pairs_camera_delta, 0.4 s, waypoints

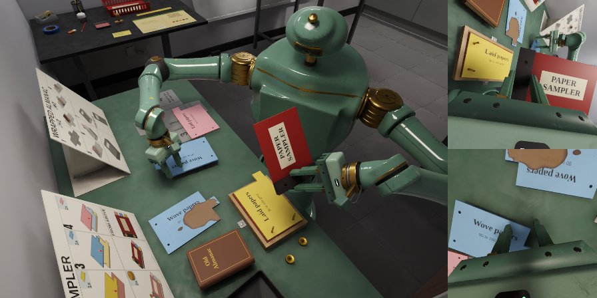R -168 69 899, 22 75 62, -51 63 -59, 44. L 189 79 680, -72 12 68, -34 -92 -19, 31. Base. Camera 773, 0 -68 -74

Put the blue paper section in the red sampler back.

R: position x=-32 y=-19 z=+12 rotation rx=+0.3 ry=-17.5 rz=-19.2 | L: position x=+0 y=+0 z=+0 rotation rx=+0.1 ry=+0.0 rz=+0.0 grip=-31 | base forward=+0 left=+0 turn_left=+0.0
